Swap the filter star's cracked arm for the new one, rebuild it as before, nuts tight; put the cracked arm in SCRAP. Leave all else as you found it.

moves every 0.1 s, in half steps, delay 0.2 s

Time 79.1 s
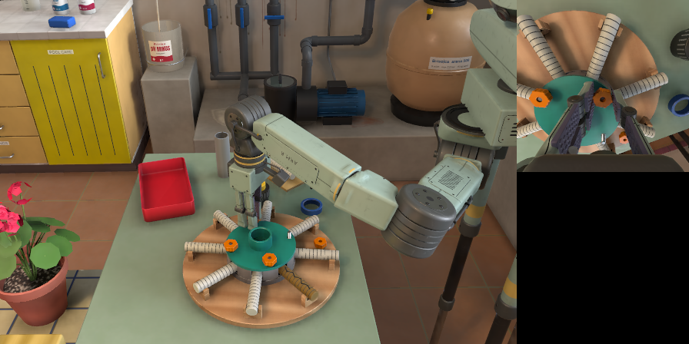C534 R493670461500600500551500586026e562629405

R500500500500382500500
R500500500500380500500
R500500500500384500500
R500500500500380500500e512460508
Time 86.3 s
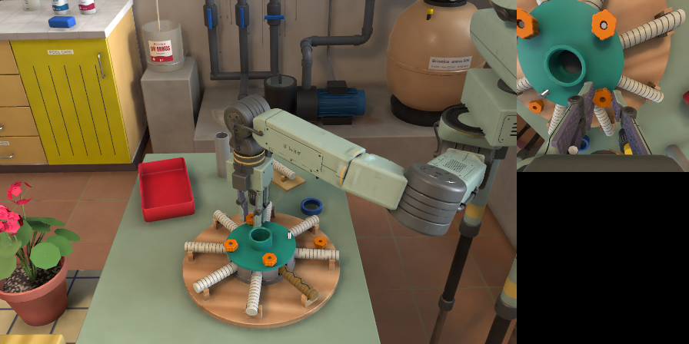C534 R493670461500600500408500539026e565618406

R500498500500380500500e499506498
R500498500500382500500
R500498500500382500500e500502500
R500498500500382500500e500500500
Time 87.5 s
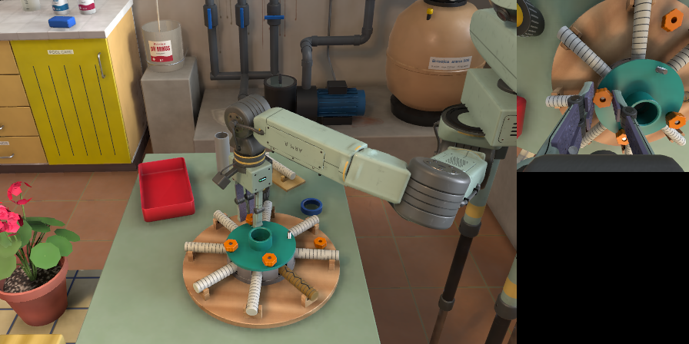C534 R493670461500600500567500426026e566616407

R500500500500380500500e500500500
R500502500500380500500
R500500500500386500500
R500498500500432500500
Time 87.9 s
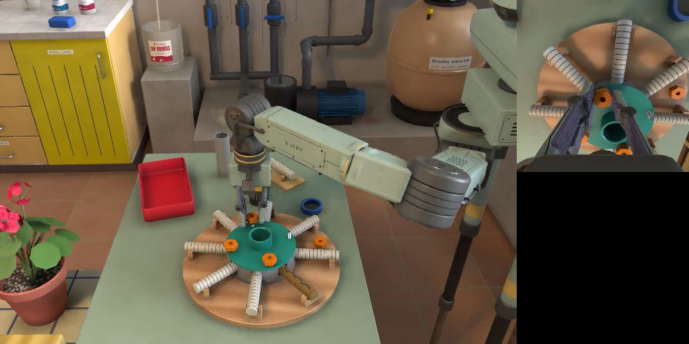C534 R493669461500600500600500505026e566616407

hold
R500500500500496500500
hold
hold
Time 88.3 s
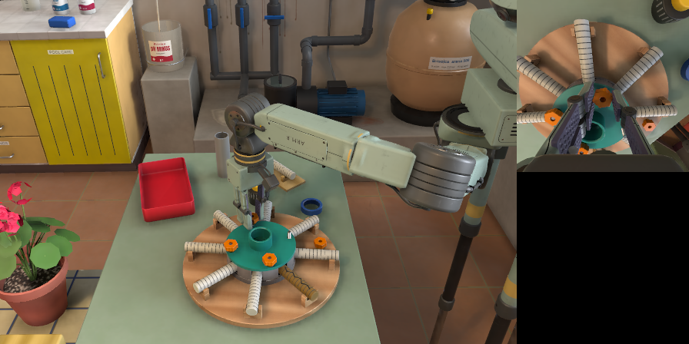C534 R493669461500600500583500556026e567610409

R500486500
R500470500500502500500
R499464504500508500500
R497466510500518500500
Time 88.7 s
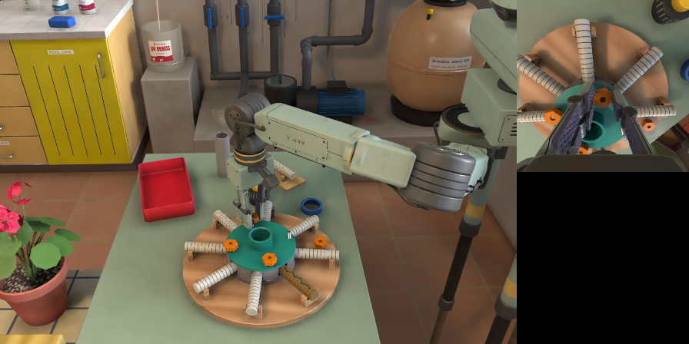C534 R493668461500600500582500557026e567610409

R495480519500546500500
R493494527500576500500e470528504
R490504530500596500500
R491508533500602500500
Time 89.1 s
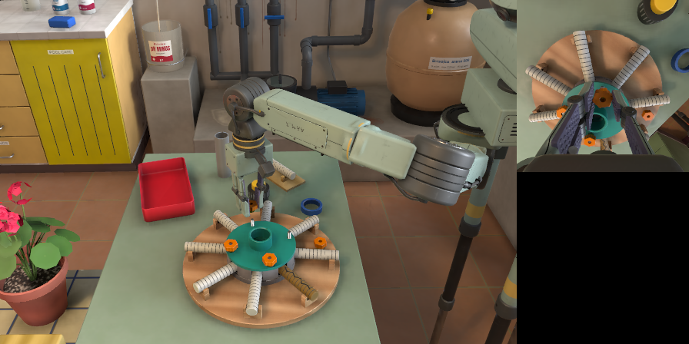C534 R493661463500600500591500541026e566609410

R491510533498602499500
R491510533500602500500
R491510531500602500500
R492514529500602500500
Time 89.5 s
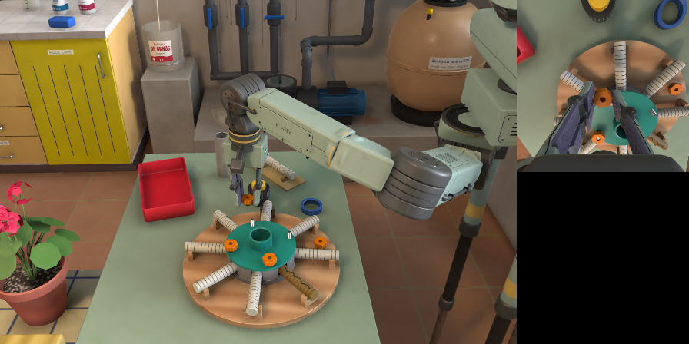C534 R491663470500600500595500468026e558616412

R493518527500594500500
R494524523500582500500e478536506
R496542513499550502500
R498560506
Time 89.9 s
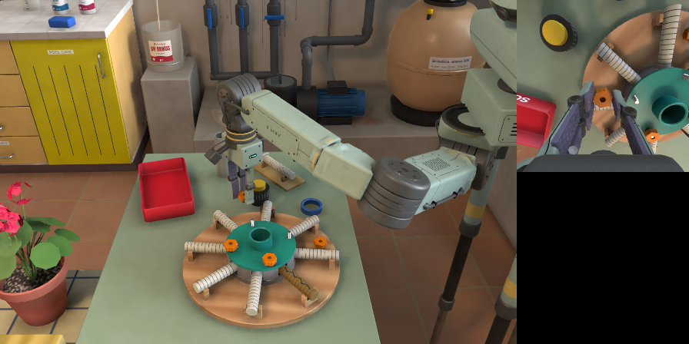C534 R489666476500600500548500412026e552622414

R499564502
R500554500501500498500
R500538500
R500526500
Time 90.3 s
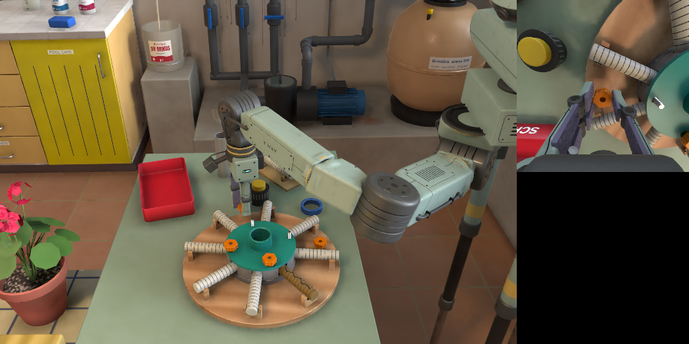C534 R488677478500600500527500404026e550630414

hold
hold
hold
R500500500500500500511
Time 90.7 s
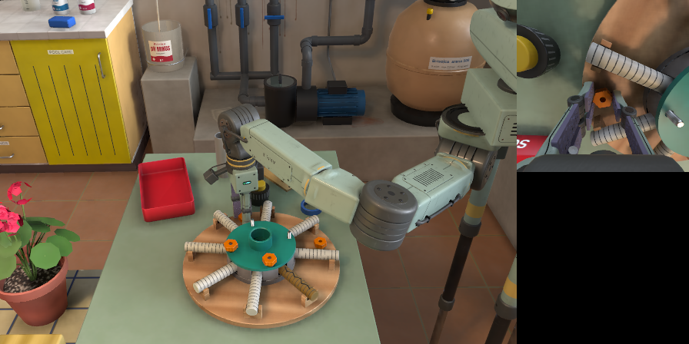C534 R488683478500600500527500404026e550633413

hold
hold
hold
hold
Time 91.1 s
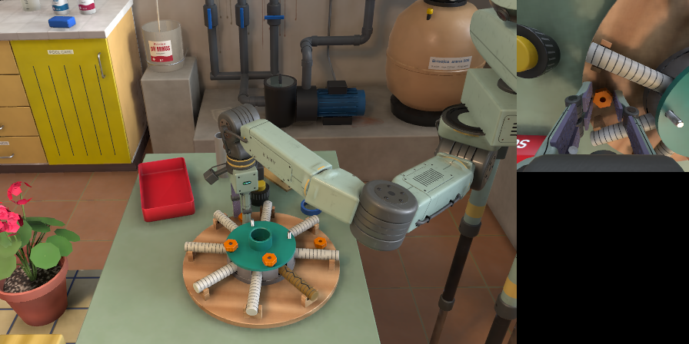C534 R488683478500600500527500404034e550633413

hold
R500490500
R500472500
R500454500
R500440500
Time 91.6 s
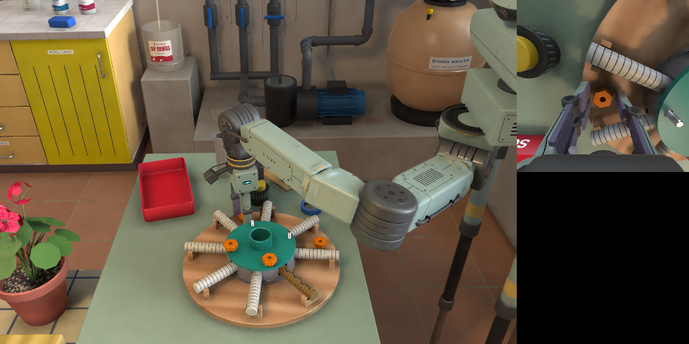C534 R488682478500600500527500404037e550632413

R499438496500516500500
R499444489500544500500e507470504
R498462479500572500500e513474497
R496474470500594500500e513492491
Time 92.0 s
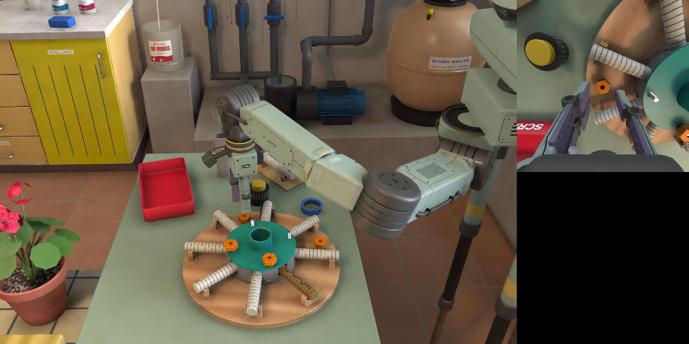C534 R488670478500600500522500402037e550627415

R494486463500606500500e518490488
R492494462500608500500e516496488
R494494461500610500500e513498489
R494496461500610500500e513498489
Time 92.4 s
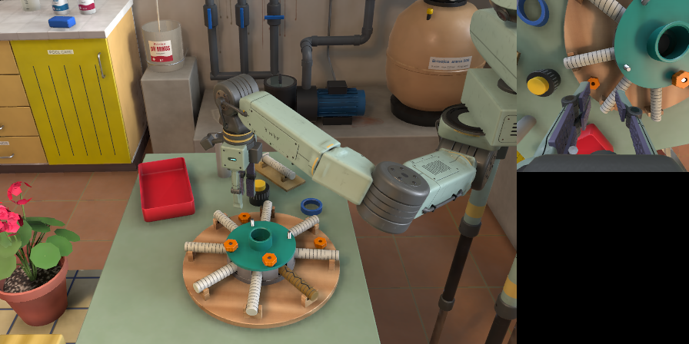C534 R487664472500600500458500409037e553623413

R492496461500608500500e511504489
R492496461500608500500e515496490
R494498461500608500500e515496490
R494498461498610501500e509508490
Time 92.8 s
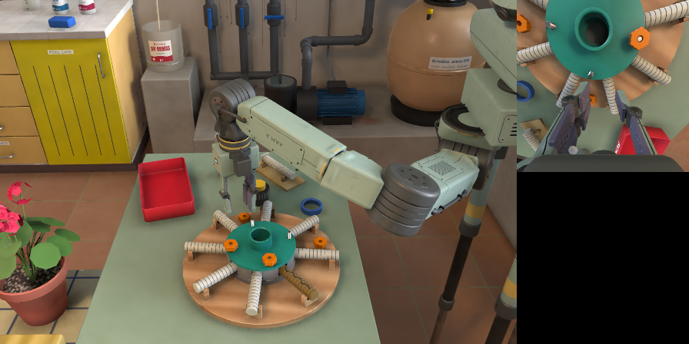C534 R486663463500600500405500470037e556623411

R494500461499610502500e513496491
R492500461500612500500e515494492
R493498459498610499500e508506492
R494500461500610500500e510500492
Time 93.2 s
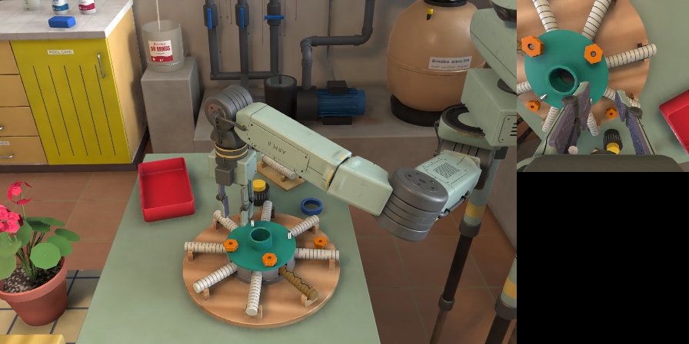C534 R484663455500600500413500549037e559623408

R494502461500608500500e510500492
R496500464499602502500e507510491
R495500472500584500500e502514494
R496500478498560499500
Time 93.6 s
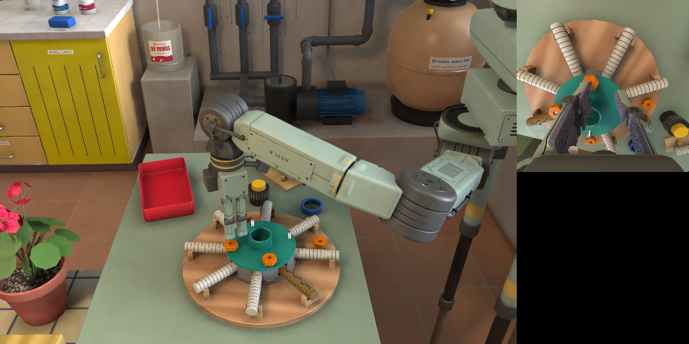C534 R483663446500600500477500597037e561623407

R497502487498536499500
R499500496500514500500
R500500500
hold
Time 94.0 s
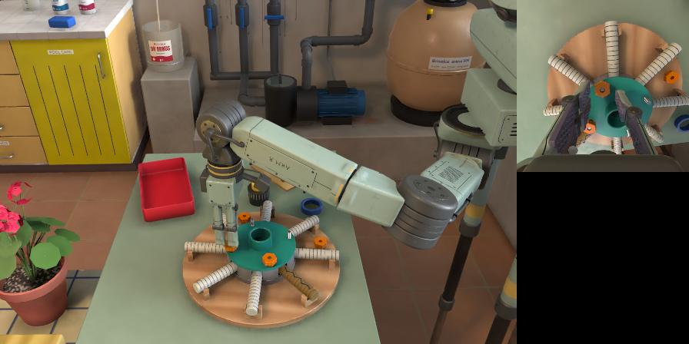C534 R482663441500600500524500597037e562625406

hold
R500508500500504500500
R500516500500508500500
R500524500500510500500
R500530500500508500500
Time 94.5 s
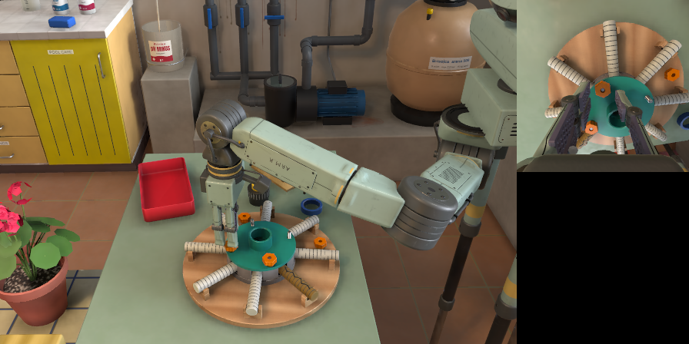C534 R482663441500600500526500597037e562626405

R500530500
R500524500
R500512500
hold
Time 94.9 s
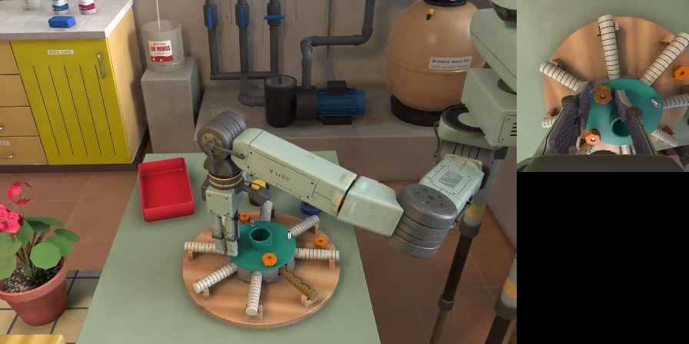C534 R482669441500600500531500595037e562629404

hold
R500500500500500500483
hold
hold
hold
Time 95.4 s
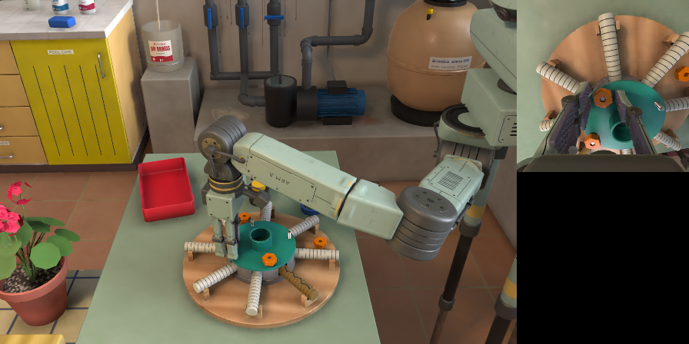C534 R482671441500600500531500595037e562630404

hold
R500500500
R500500500500500500492
hold
